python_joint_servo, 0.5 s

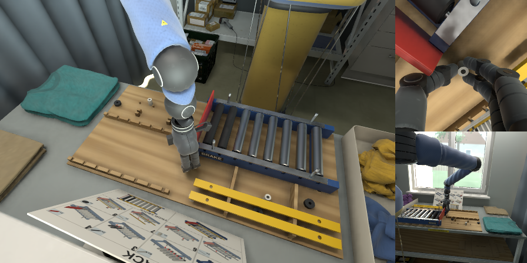R joints 89 43 -119 90 -58 -2 102, 802 -338 44, 5 3 -100, 81 58 5, 6, tips 0 -16 176, 15 13 178, -15 14 178. Torso joints 831. Base. Camera 1105 -225 653, -57 -14 -81, -24 97 0
arm.servo_j([1.561, 0.749, -2.074, 1.573, -1.008, -0.029, 1.775])
arm.gripper.move(0.006)
arm.move_thumb(0.000, -0.016, 0.176)
arm.move_index(0.015, 0.013, 0.178)
arm.move_middle(-0.015, 0.014, 0.178)
torso.move(0.831)
base.move(0.000, 0.000, 0.000)

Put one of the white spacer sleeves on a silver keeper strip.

arm.servo_j([1.592, 0.764, -2.057, 1.604, -1.047, -0.022, 1.788])
arm.gripper.move(0.000)
arm.move_thumb(0.000, -0.011, 0.175)
arm.move_index(0.015, 0.009, 0.176)
arm.move_middle(-0.015, 0.009, 0.177)
